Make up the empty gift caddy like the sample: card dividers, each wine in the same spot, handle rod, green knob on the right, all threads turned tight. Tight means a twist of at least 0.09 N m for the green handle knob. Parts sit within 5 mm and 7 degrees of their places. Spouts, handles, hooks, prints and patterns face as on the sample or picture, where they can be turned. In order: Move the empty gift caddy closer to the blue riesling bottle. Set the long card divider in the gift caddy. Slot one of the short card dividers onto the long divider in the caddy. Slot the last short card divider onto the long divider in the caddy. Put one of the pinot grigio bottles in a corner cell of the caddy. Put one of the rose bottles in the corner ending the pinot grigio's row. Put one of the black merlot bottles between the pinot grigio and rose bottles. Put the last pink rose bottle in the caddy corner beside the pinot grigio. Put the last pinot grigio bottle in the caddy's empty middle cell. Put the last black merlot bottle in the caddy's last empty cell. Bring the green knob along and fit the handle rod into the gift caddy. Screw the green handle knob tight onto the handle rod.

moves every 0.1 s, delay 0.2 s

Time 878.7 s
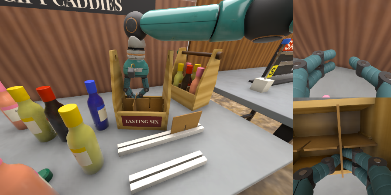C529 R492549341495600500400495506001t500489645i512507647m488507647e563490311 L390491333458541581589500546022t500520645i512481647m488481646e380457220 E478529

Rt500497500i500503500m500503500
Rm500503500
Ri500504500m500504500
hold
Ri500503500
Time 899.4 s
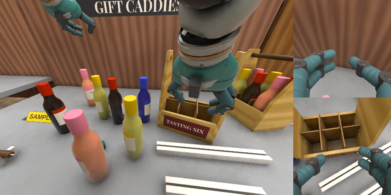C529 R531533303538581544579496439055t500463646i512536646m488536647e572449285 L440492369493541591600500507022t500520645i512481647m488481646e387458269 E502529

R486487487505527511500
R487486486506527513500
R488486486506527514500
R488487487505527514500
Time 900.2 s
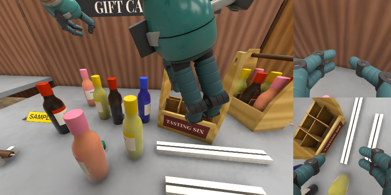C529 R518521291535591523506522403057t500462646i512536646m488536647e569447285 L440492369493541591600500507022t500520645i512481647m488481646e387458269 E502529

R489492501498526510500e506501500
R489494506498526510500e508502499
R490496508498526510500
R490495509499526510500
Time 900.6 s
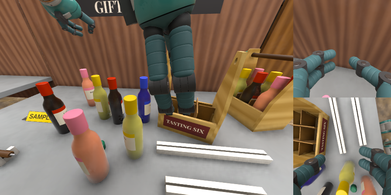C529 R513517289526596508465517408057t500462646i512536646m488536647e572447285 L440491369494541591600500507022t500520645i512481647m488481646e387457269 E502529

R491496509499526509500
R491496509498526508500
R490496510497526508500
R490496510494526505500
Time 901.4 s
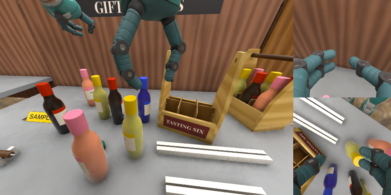C529 R504513297503599484407497464057t500462646i512536646m488536647e573450286 L440492369493541591600500507022t500520645i512481647m488481646e387458269 E502529

R491498509489528496500
R490497508493527497500
R490500507497525498500
R492504504500521498500
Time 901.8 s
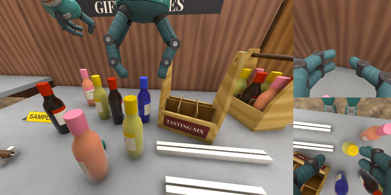C529 R499512301495594467401499511057t500462646i512536646m488536647e568453287 L440492369493541591600500507022t500520645i512481647m488481646e387458269 E502529

R494508501501515499500
R496509499501509500500
R498508498500504500500
R499505499
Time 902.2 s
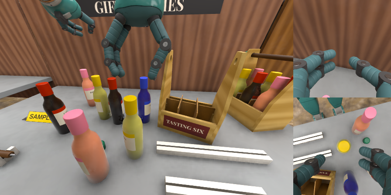C529 R496514302489594469406500535057t500462646i512536646m488536647e569454287 L440492369493541591600500507022t500520645i512481647m488481646e387458269 E502529

hold
hold
hold
R500503498t500505500i500495500m500495500
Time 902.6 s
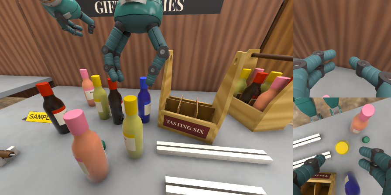C529 R495516302489594469407501535057t500462646i512536646m488536647e569454287 L440492369494541591600500507022t500520645i512481647m488481646e387458269 E502529

R500507496e501499500
R499513494t500505500i500495500m500495500
R498516493t500506500i500495500m500495500
R498518492t500506500i500495500m500495500
R498517493t500506500i500495500m500495500
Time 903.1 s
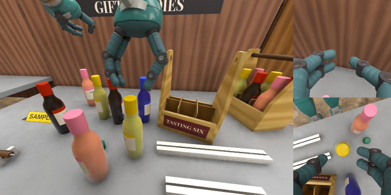C529 R495520300489594469406501535047t500467646i512532646m488531647e569456287 L440492369494541591600500507022t500520645i512481647m488481646e387458269 E502529

R499513496t500506500i500495500m500495500
R499509498t500506500i500495500m500495500
R500504499t500506500i500495500m500495500
R500501499t500506500i500495500m500495500
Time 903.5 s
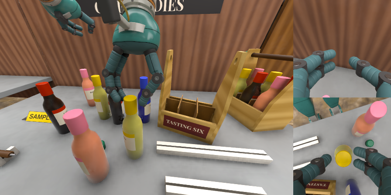C529 R494526298489594469406501535033t500475646i512526646m488525647e569459288 L440491369494541591600500507022t500520645i512481647m488481646e387457269 E502529

R500500500t500506500i500495500m500495500
Rt500506500i500495500m500495500
Rt500501500i500495500m500500499
Rt500500499i500498500m500501499
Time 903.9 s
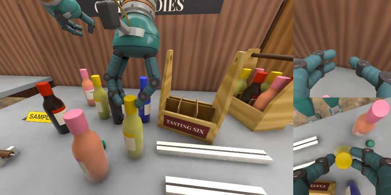C529 R494527297489594469406501535022t500481646i512520646m488521647e569459288 L440491369493541591600500507022t500520645i512481647m488481646e387457269 E502529

Rt500512495i500494497m500491497
Rt500522491i500487495m500483495
Rt500521491i500487495
hold
R500499500m500484495
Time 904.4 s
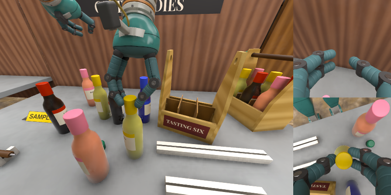C529 R494527297489594469406501535018t500484645i512517646m488520646e569459288 L440491369493541591600500507022t500520645i512481647m488481646e386458269 E502529

R500494500
R501487501500498500500
R505475504500494500500t500521490i500485494m500482493
R510465506500489500500t500523488i500483493m500479492e501481496
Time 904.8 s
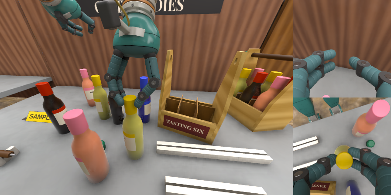C529 R494526297489594469406501535018t500484645i512518646m488520647e569458287 L440492369494541591600500507022t500520645i512481647m488481646e387457269 E502529

R516456509501483500500t500526487i500481492m500477491e501478495
R520453512502478500500e502478495
R526457513503474501500t500525487e507480494
R532463513505473501500e514482493
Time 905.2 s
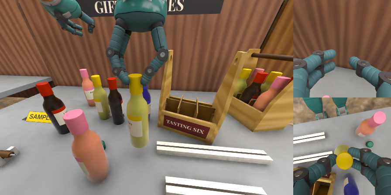C529 R500510300495595469401500515017t500485645i512517646m488520647e570450286 L440491369493541591600500507022t500520645i512481647m488481646e387458269 E502529

R539471512508473500500e523483491
R544481511509472500500e528489490
R547487512503472498500e525494492
R549489514497472495500e516491492
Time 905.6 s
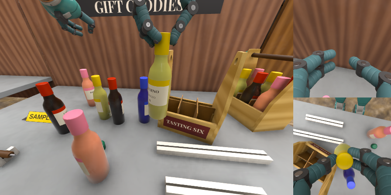C529 R515496306506597478403500475017t500485645i512517646m488520647e580443282 L440492369494541591600500507022t500520645i512481647m488481646e387458269 E502529

R547495519494472494500e506488494
R543493524494472495500e499481492
R539497530494473496500e495488496
R535501533496474497500e495494499
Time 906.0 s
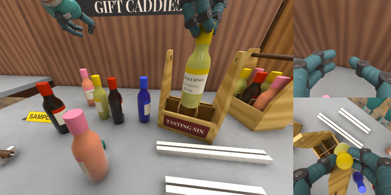C529 R537493313520596480423503437017t500485645i512517646m488520647e584438278 L440491369494541591600500507022t500520645i512481647m488481646e387457269 E502529

R528506529498478498500e497498501
R521507523500483499500e499500500
R512507514501490500500
R504506506501495500500
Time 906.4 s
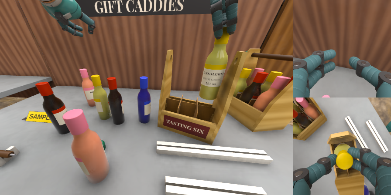C529 R551494326530594483449501414017t500485645i512517646m488520647e583437279 L440492369494541591600500507022t500520645i512481647m488481646e386457269 E502529

R500505501
hold
R500498500
hold
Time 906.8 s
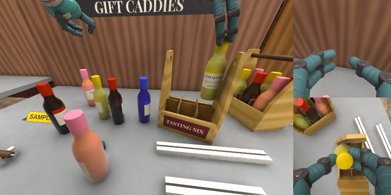C529 R554498328531594486455502411017t500485645i512517646m488520647e583439279 L440492369493541591600500507022t500520645i512481647m488481646e387458269 E502529

hold
R501499499499500501500
R503501499499501502500
R505505498500501503500
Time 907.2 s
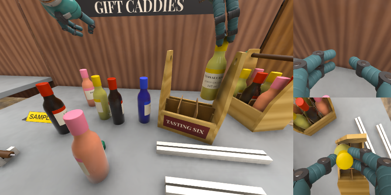C529 R554498328531594486455502411017t500485645i512517646m488520647e583439279 L440492369493541591600500507022t500520645i512481647m488481646e387458269 E502529

R506508497500501504500t500524488m500476490
R504510497
R502512499
R500514500
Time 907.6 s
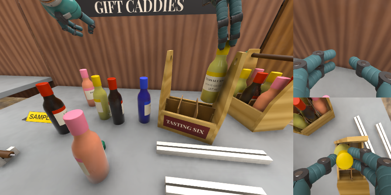C529 R556501328526595485454499411017t500484645i512517646m488520647e588441278 L440492369494541591600500507022t500520645i512481647m488481646e387458269 E502529

R499515500499500501500
R500517499
R500520499500500500500e501507502
R499522499e500507503
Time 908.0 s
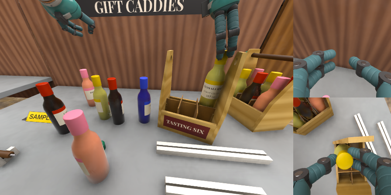C529 R556508328526595484454498411017t500484645i512517646m488520647e589445279 L440492369493541591600500507022t500520645i512481647m488481646e387458269 E502529

R499523500e500510503
R500521500e500510503
R500516500e500507502
R500513499e500506501
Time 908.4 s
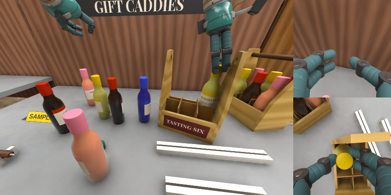C529 R556519327526595485454498411017t500484645i512517646m488520647e589448281 L440491369494541591600500507022t500520645i512481647m488481646e386457269 E502529

R499508499
R499503500
R500502500
R500500500
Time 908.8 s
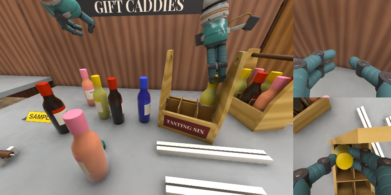C529 R556524327526595485454498411017t500484645i512517646m488520647e588451281 L440491369493541591600500507022t500520645i512481647m488481646e387458269 E502529

hold
hold
R500498500
hold
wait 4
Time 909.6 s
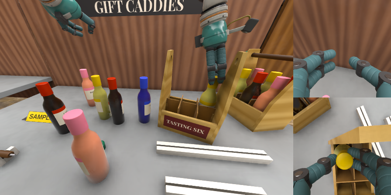C529 R557525327526595485454498411017t500484645i512517646m488520647e588451281 L440492369494541591600500507022t500520645i512481647m488481646e387458269 E502529

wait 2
R500500500t500517492i500487495m500482493
Rt500505498i500496499m500495498
Rt500499500i500501500m500501500
Rt500498500i500502500m500502500
Rt500497500i500503500m500503500
Rt500495500i500504500m500504500
Rt500493500i500507500m500506500
Ri500507500m500504500
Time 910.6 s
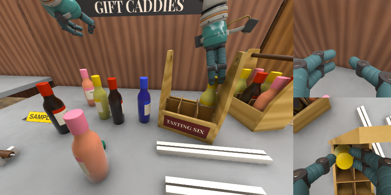C529 R557525328526595485454498411024t500481646i512520646m488523647e588451281 L440492369493541591600500507022t500520645i512481647m488481646e387458269 E502529

Rm500499500
Ri500500501
R500499500i500498500
R499497500
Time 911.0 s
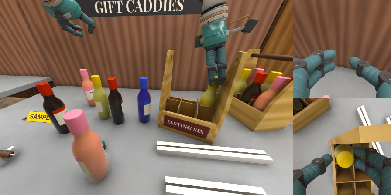C529 R556525328526595485454498411035t500474646i512527647m488526647e588451281 L440492369494541591600500507022t500520645i512481647m488481646e387458269 E502529

R499493500
R498486501
R498481501
R497479501
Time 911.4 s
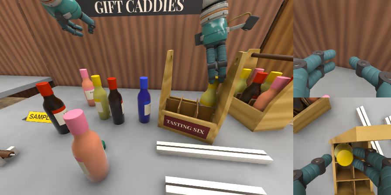C529 R556521328526595485454498411034t500474646i512525646m488525647e588450281 L440492369494541591600500507022t500520645i512481647m488481646e387458269 E502529

R498480501
R498486501
R499491501
hold
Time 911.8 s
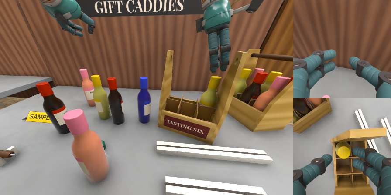C529 R555513328526595485454498411034t500474646i512525646m488525647e588447281 L440492369493541591600500507022t500520645i512481647m488481646e387458269 E502529

hold
hold
R498497496t500495500i500504500m500505500
R495495492501501501500t500488500i500511500m500512500
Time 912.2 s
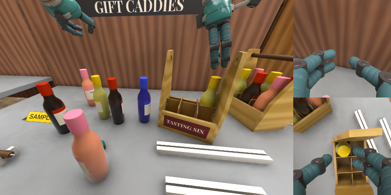C529 R555512328526595485454498411034t500474646i512525646m488525647e587446281 L440492369493541591600500507022t500520645i512481647m488481646e387458269 E502529

R491492487503503504500
R487492484505505508500m500507500e517489489
R482494483509507514500e525489484
R479497483513510518500
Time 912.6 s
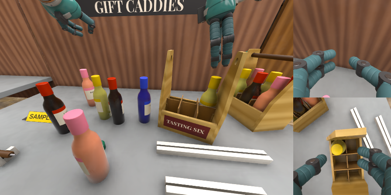C529 R551510323519597488450499413055t500463646i512535646m488536647e592443278 L440492369494541591600500507022t500520645i512481647m488481646e387458269 E502529

R477500482519512520500
R474502481523514520500
R468501479522516519500
R462501477519518518500
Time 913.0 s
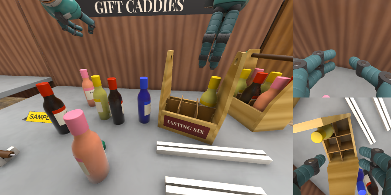C529 R540509317492598516435507424056t500463646i512536646m488536647e607441268 L440492369494541591600500507022t500520645i512481647m488481646e387458269 E502529

R456500475513521516500
R453500475506523513500e475494517
R453500476499524509500e459492525
R453500477494525506500e448492527
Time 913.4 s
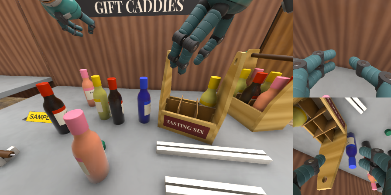C529 R521509307479589541414504449056t500463646i512536646m488536647e604439269 L440492369493541591600500507022t500520645i512481647m488481646e386458269 E502529

R452500478490525503500e440492524
R452499478487524500500
R453499479483524498500
R453501480481524497500
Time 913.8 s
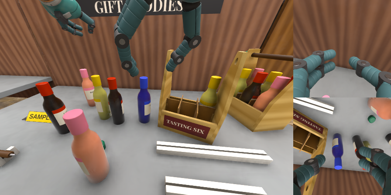C529 R500509297489593535402495483056t500463646i512536646m488536647e578436279 L440491369493541591600500507022t500520645i512481647m488481646e387458269 E502529

R455501480481523497500
R458503481483521498500
R466507485487517500500e464510501
R476510489491513502500
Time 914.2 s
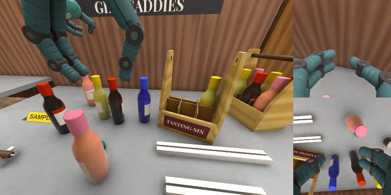C529 R480510287501600509402499519056t500463646i512536646m488536647e553439283 L440492369493541591600500507022t500520645i512481647m488481646e387458269 E502529

R487510494496507502500
R494509498498503501500
R498506499
hold
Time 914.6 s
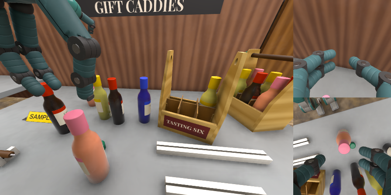C529 R473514284500600500405500532056t500463646i512536646m488536647e546443283 L440492369493541591600500507022t500520645i512481647m488481646e387458269 E502529

hold
hold
R500503501t500505500i500495500m500495500
R500508501
R500514501t500505500i500495500m500495500
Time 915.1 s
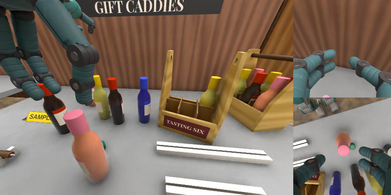C529 R473516284500600500405500532055t500464646i512535646m488535647e546443283 L440492369494541591600500507022t500520645i512481647m488481646e387458269 E502529

R500518501500499500500t500505500i500495500m500495500
R500519501t500505500i500495500m500495500
R500518501t500505500i500495500m500495500
R500514500t500505500i500495500m500494500
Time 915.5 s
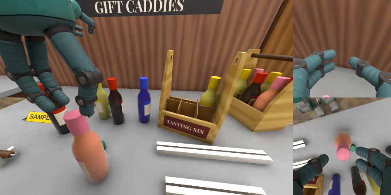C529 R473524284500600500405500531040t500471646i512528646m488528647e546448284 L440492369493541591600500507022t500520645i512481647m488481646e387458269 E502529

R500508500t500505500i500495500m500494500
R500504500t500505500i500495500m500494500
Rt500505500i500495500m500494500
Rt500505500i500495500m500494500
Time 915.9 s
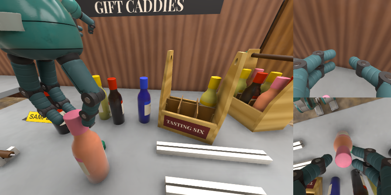C529 R473527284500600500405500531029t500476646i512523646m488522647e545450285 L440492369494541591600500507022t500520645i512481647m488481646e387458269 E502529

Rt500505500i500495500m500494500
Rt500505500i500495500m500499500
Rt500501499i500499500m500498499
Rt500511495i500493497m500490496
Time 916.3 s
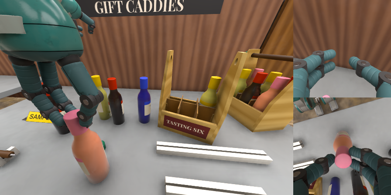C529 R473527284500600500405500531021t500481646i512519647m488519647e545450285 L440492369493541591600500507022t500520645i512481647m488481646e387458269 E502529

Rt500519491i500485494m500483493
Rm500484494
Ri500487495
R500498500
R500494500
R501488501501499500500
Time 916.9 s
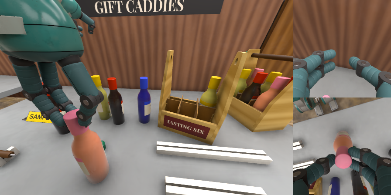C529 R473527284500600500405500531018t500482645i512518646m488517646e545450285 L440492369494541591600500507022t500520645i512481647m488481646e387458269 E502529

R503477505501496500500t500520491i500485494m500483493e505485497
R506468510500492500500t500522490i500483494m500481493e509483497
R511465518500487500500t500525488i500481492m500479491e515487499
R515468527501482501500e519491500
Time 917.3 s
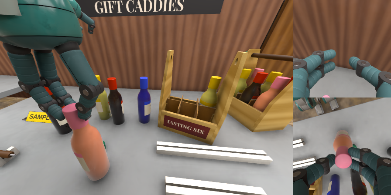C529 R474520286500600501404500527018t500482645i512517646m488517646e548445284 L440492369494541591600500507022t500520645i512481647m488481646e387458269 E502529

R518473536504479502500t500524488e522494500
R520477540506478503500e525496500
R524480535508478503500e530496500
R529482526510478503500e537495498
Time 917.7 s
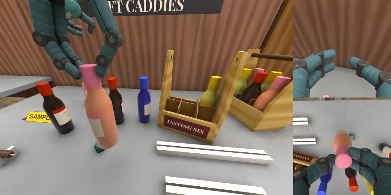C529 R481508299497600504400497500017t500483645i512517646m488517646e557443284 L440491369494541591600500507022t500520645i512481647m488481646e387458269 E502529

R535482512511478502500e544492493
R541482500511478501500e549491488
R544483491509478499500e550491485
R546485487505478496500e547493483
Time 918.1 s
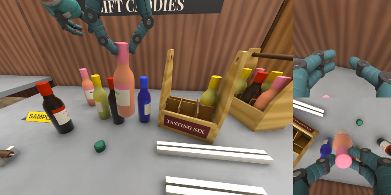C529 R495500308490598517406497466017t500483645i512517646m488517646e576440281 L440491369494541591600500507022t500520645i512481647m488481646e387457269 E502529

R544486491501478493500e538495484
R540486499497478491500e526497487
R533491514494478491500e513503495
R526493528492478492500e501507502
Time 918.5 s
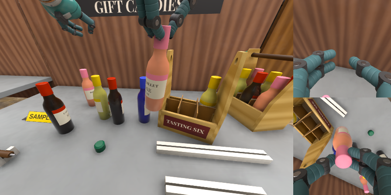C529 R514494304491598519423505437017t500483645i512517646m488517646e593438275 L440491369494541591600500507022t500520645i512481647m488481646e386457269 E502529

R520496541492478493500e489509509
R516497548493478495500e481510513
R515501549495478496500e478511514
R514502546497479498500e478510512
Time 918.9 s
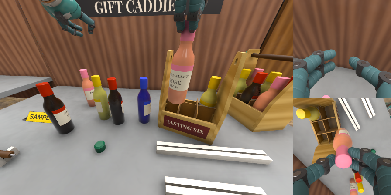C529 R527492320498600503452502412017t500483645i512517646m488517646e590442278 L440492369493541591600500507022t500520645i512481647m488481646e387458269 E502529

R511504538499483499500e481509509
R508507528501487499500e486508507
R505508517501492499500e493506504
R502507508501496500500e498504502
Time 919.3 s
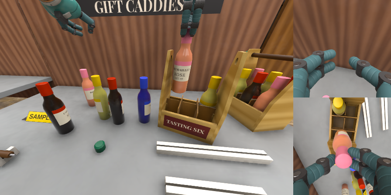C529 R532494336499600499474499403017t500483645i512517646m488517646e582447282 L440491369493541591600500507022t500520645i512481647m488481646e387458269 E502529

R500503502e500502500
Re500499499
hold
hold
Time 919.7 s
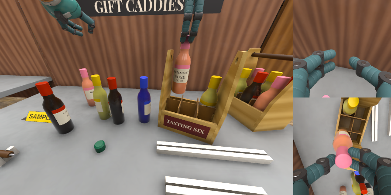C529 R533497339500600500480500402017t500483645i512517646m488517646e581448283 L440491369493541591600500507022t500520645i512481647m488481646e386457269 E502529

R499500500
R498502500499501500500
R497507501
R496510501498501499500
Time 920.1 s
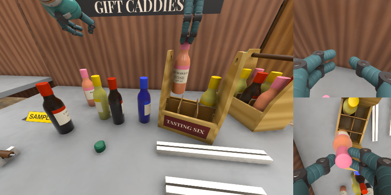C529 R532498339500600500479500402017t500483645i512517646m488517646e581449283 L440492369493541591600500507022t500520645i512481647m488481646e387458269 E502529

R497512500
R499513500500501500500
R500515500
R500515500
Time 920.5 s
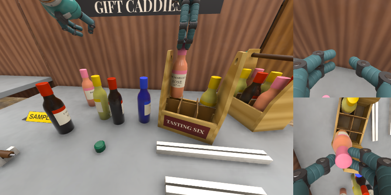C529 R531503339500600498478498402017t500483645i512517646m488517646e580452284 L440492369493541591600500507022t500520645i512481647m488481646e387458269 E502529

R500518499
R500520499
R500522499e501509501
R499523499e501509501
